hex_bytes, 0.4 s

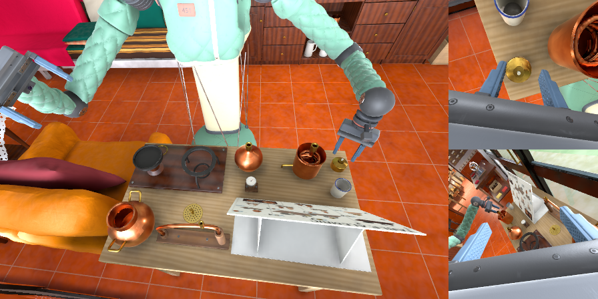R -398 277 353, 85 38 -37, -51 37 -78, 110. L 383 670 436, -18 95 -25, -82 0 57, 52. Camera 762, -7 81 58, 100 8 0

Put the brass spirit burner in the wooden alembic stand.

7FF80780280080080000074F80C7C69038044D585D
